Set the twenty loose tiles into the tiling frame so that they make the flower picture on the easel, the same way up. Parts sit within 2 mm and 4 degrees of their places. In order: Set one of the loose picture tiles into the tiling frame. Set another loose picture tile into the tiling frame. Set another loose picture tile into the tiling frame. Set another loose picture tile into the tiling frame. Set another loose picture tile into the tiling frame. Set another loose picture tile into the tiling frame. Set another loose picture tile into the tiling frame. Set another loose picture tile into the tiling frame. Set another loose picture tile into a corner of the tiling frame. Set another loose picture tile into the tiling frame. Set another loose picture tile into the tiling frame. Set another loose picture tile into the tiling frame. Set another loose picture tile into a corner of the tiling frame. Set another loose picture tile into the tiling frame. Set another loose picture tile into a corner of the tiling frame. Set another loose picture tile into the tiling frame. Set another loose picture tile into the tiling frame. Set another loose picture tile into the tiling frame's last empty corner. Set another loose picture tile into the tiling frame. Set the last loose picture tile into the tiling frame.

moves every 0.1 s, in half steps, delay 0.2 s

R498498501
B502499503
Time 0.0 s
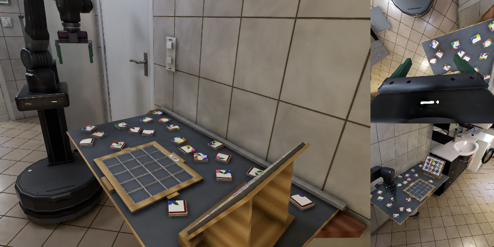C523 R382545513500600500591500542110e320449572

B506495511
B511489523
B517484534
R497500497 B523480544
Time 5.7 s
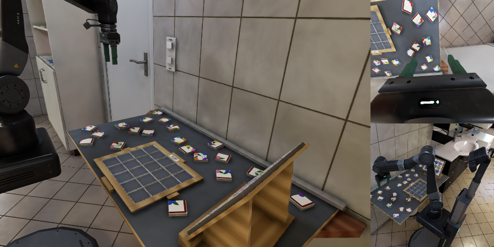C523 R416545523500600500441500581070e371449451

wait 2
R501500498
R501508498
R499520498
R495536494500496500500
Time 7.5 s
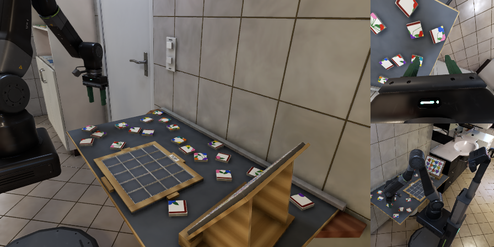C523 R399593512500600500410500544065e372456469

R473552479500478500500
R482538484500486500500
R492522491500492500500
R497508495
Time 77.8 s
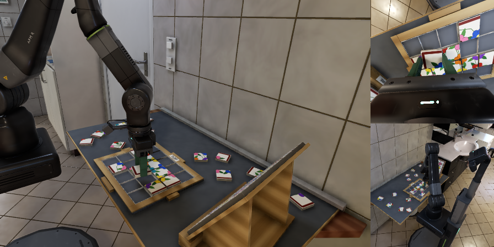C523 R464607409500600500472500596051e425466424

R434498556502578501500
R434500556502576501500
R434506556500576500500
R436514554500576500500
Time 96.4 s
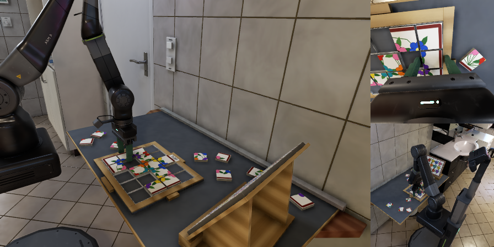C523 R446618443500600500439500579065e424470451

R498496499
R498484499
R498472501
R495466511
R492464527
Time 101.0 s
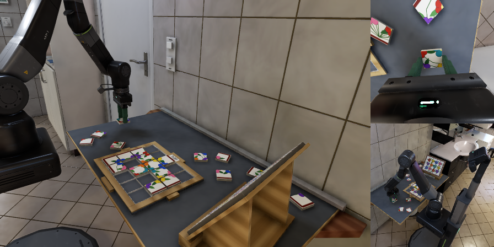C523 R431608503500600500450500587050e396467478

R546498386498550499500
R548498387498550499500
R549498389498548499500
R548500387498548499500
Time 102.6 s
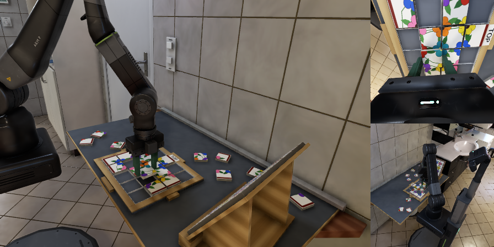C523 R471613411500600501579500562050e431471425

R498498501500500500500
hold
hold
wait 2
R497496503
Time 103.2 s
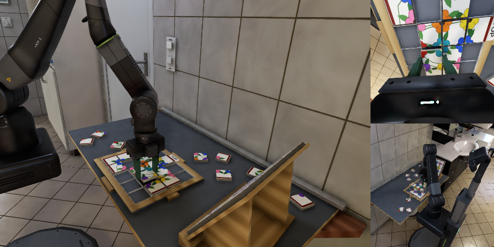C523 R471614410500600500580500560050e432472424

hold
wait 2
R498508499
R498516499
R498514499
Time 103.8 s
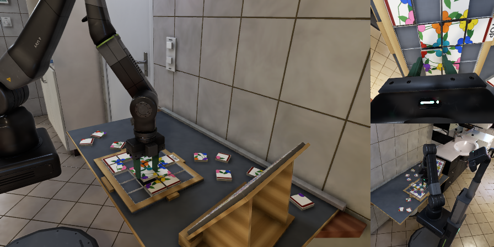C523 R471614410500600500580500560050e433473425

R498508501
hold
hold
R498498499
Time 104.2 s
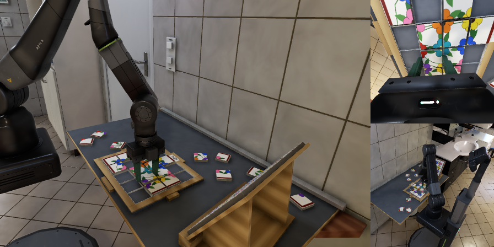C523 R471617410500600500580500560050e435474425

hold
hold
hold
R498498501500500500515
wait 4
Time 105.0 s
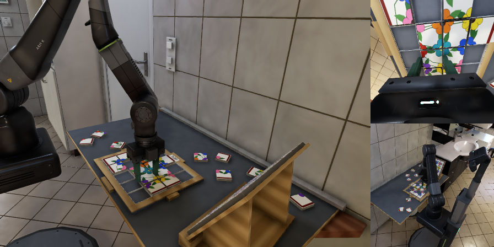C523 R471617410500600500580500560063e435474425

hold
R498486499
R496472499
R486466498
R470466497
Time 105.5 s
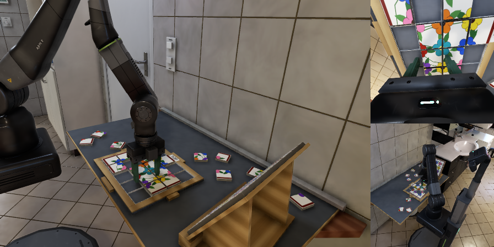C523 R471615410500600500580500560065e433472425

R442470493
R415476490
R397486489
R389494486
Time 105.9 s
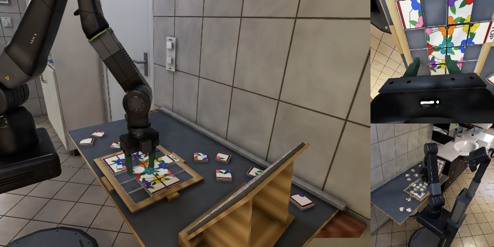C523 R462608409500600500580500560065e424465424

R386498485
R387498486
R399498489
R417500490
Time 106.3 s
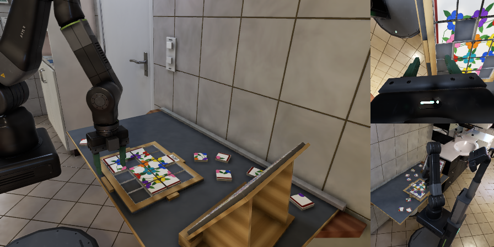C523 R438607406500600500580500560065e415460422

R446500492
R471500498
R489500501
hold
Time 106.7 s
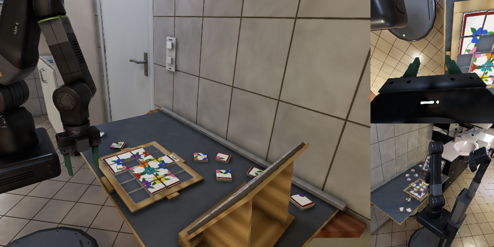C523 R422607404500600500580499560065e412458420

hold
hold
hold
R500500500
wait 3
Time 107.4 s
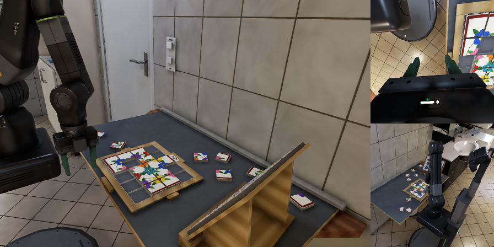C523 R422607404500600500580500560065e413458420

B500499500
B500494500
B500486500
B501478500
B501471500
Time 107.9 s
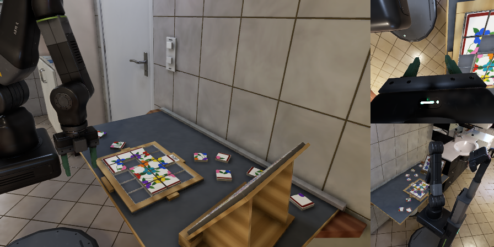C523 R423607402500600500580500560065e414458418

B501465500
B501459501
B502453501
B502448500
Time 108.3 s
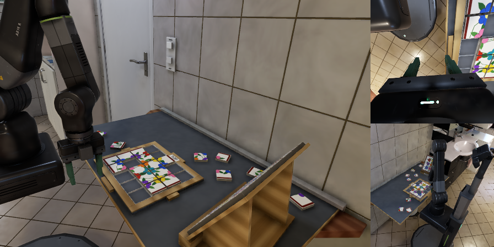C523 R433607390500600500580500561065e424458406

B502443500
B502439501
B502436501
B502433500
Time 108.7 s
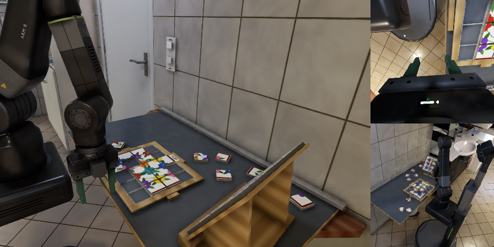C523 R448607370500600500579500561065e439458387

B502431500
B502430501
B502430501
B502430501
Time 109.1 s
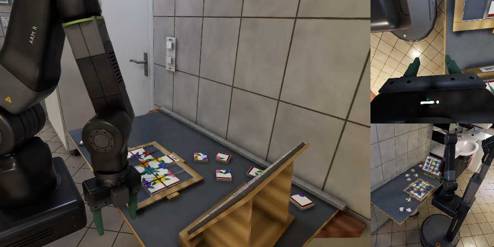C523 R467607346500600500579500561065e458458363

B502431501
B502433501
B502436500
B502439500
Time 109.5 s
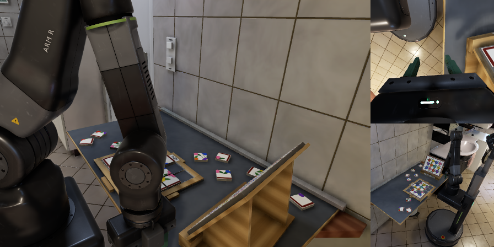C523 R484607325500600500579500561065e472458344

B502443500
B502448501
B501453501
B501459500
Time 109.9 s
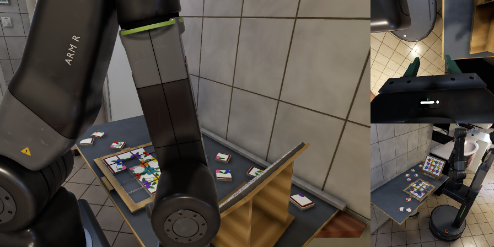C523 R503607302500600500579500561065e493458319

B501465500
B501472500
B501478500
B500485500
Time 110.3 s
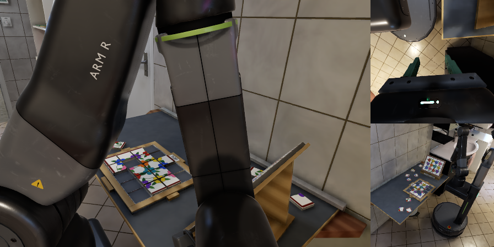C523 R513607289500600500579500561065e503458306

B500493500
hold
hold
hold
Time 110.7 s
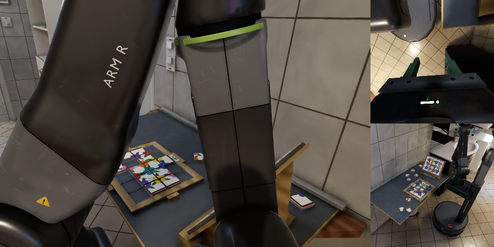C523 R515607286500600500579500561065e505458303

hold
R498476499
R499450502
R507434510
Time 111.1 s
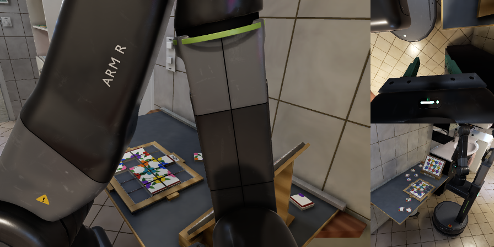C523 R515605286500600500579500561065e502457303

R519428520
R541424539500504500500
R562424560500508500500
R577428573500510500500
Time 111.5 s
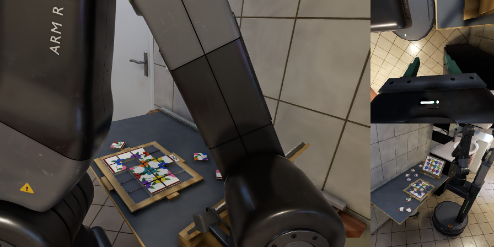C523 R520590291500600500580500560065e481448306

R581434578500512500500
R583444579502514501500
R585452579502514501500
R585466581500514500500
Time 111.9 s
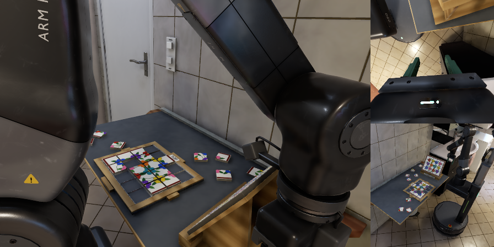C523 R538575308500600500585500553065e476447310

R583480581500512500500
R583500581502512501500
R583520581502510499500
R580538582501506498500
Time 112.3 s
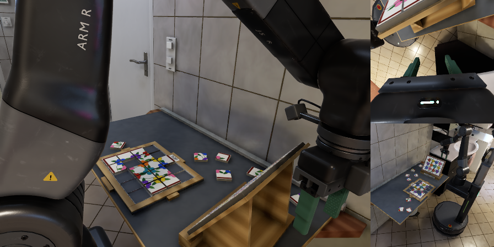C523 R554570323499600499589501545065e484450315

R580548582
R580558582
R578566583
R575570585
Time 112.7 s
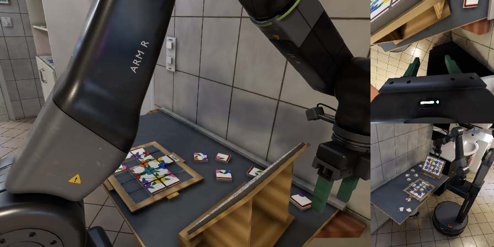C523 R575581344499600499591501541065e506462330

R573572586
R567572591
R560572595
R537568601
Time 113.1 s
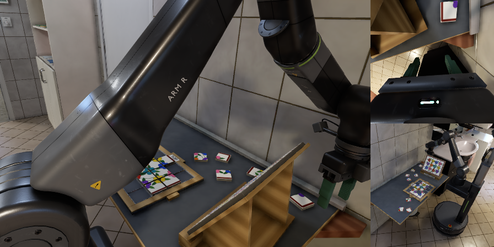C523 R592596364499600499591501541065e523480344

R511562603
R479552592
R461544570
R465530542
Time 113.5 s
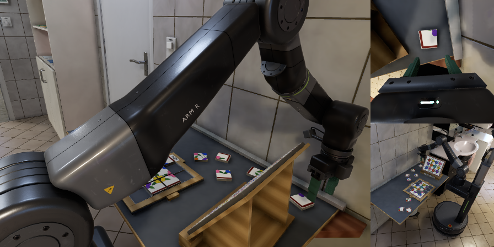C523 R595610386499600499591501541065e527495357

R480518519
R492508506
R498502501
hold
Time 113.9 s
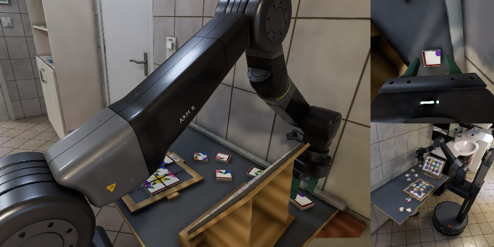C523 R590615392500600500591500541065e526497362

R499498498500502500500
hold
hold
hold
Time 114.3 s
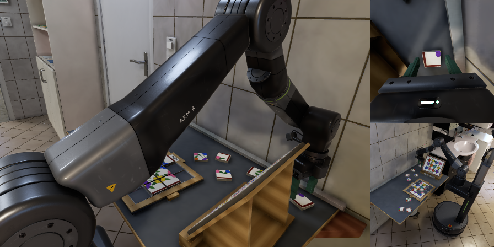C523 R590615392500600500591500540065e526497362

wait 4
R497508497
R495518496
R497520497
R499514498
R499506498
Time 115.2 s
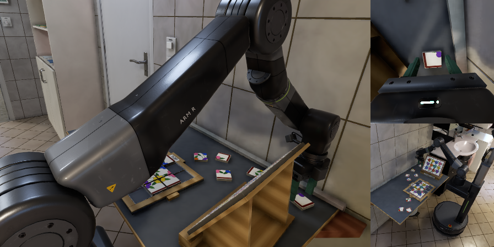C523 R590618392500600500591500540065e527499362

hold
hold
hold
R500498500500500500482
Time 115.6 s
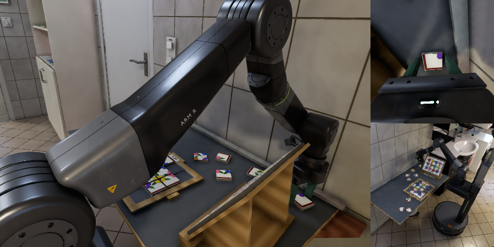C523 R590620391500600500591500540065e527499362

hold
R498500499
hold
R498492499
R498476499
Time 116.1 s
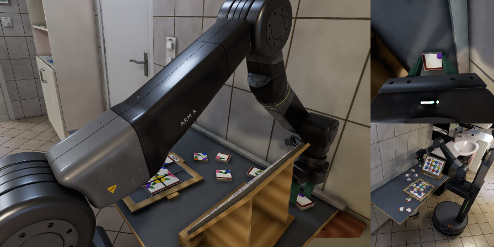C523 R590620391500600500591500540051e527499363

R498462501500500500495
R494456507
R479460521
R460464543
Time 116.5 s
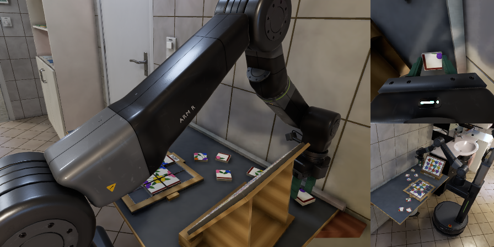C523 R589613392500600500591501540051e525495361

R439474559
R418482572500496500500
R404490570502494501500
R395496559502494501500
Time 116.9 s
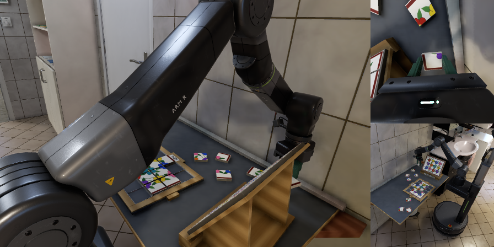C523 R577607405500600499591501542051e516490367

R388498542500494500500
R383498528500494500500
R380496511500494500500
R379496492500494500500
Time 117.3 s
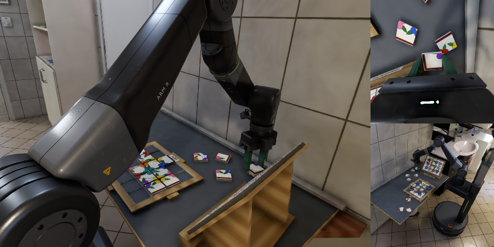C523 R552607415500600500589500546051e501484372

R380498475502494501500
R383498464501494502500
R389498453499494502500
R391498445500494500500
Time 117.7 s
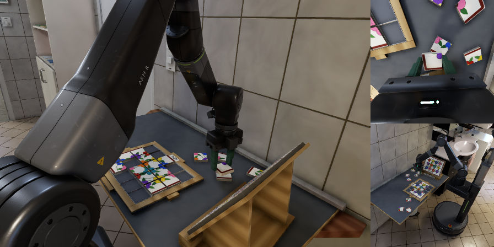C523 R526607411500600500587500550051e487474371

R393498437500494500500
R396498434499494502500
R399498433499494502500
R399498431500494500500
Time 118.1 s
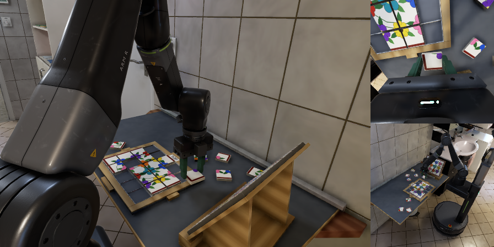C523 R502607399500600500584500554051e474466366

R396502436500494500500
R391508445499494502500
R403516476499494502500
R427522522499494502500
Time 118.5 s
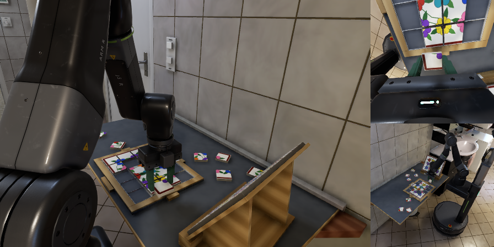C523 R478608385500600500582499558051e459462362

R455522545
R481518536500498500500
R495510517
hold
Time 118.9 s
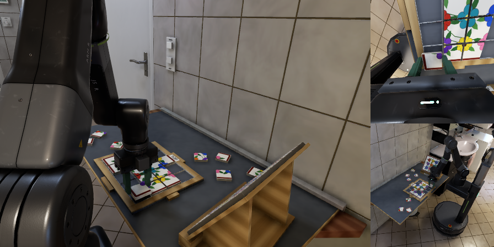C523 R467613391500600500580500560051e452466369

hold
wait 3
R502500501
hold
R502498499
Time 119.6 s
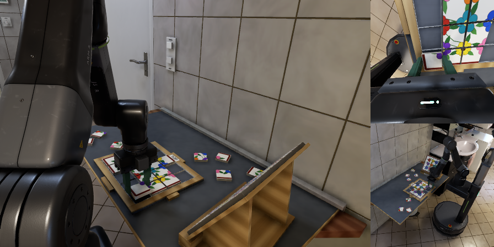C523 R467614392500600500580500560051e451466369

hold
hold
R499508498
R499516498
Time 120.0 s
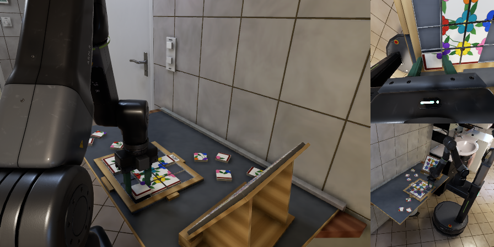C523 R467614392500600500580500560051e452466369

R501516498
R501508498
R501502498
R501500498
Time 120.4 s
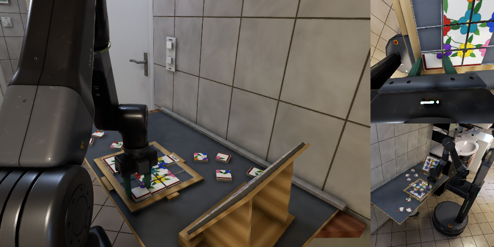C523 R467617392500600500580500560051e451469373

hold
hold
R501500498500500500515
hold
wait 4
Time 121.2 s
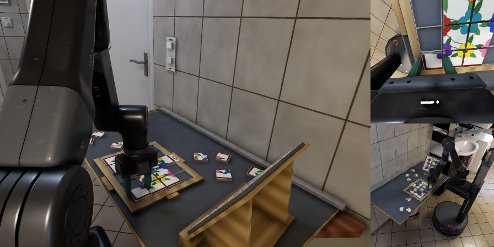C523 R467617392500600500580500560059e451469373

hold
hold
R501486498
R502472501
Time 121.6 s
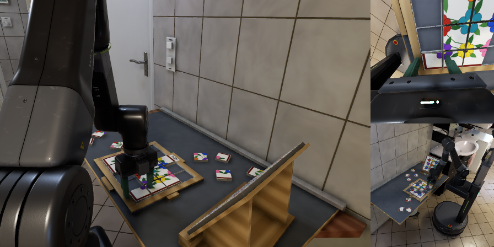C523 R467617392500600500580500560065e451469373

R508466507500496500500
R518466518500490500500
R538470540500480500500
R557478562500470500500
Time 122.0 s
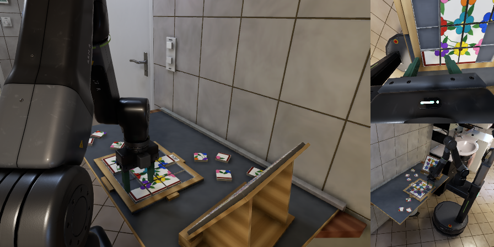C523 R469610394500600500577500563066e453465367

R569488577500464500500
R576494583500460500500
R578498583500460500500
R578498583500460500500
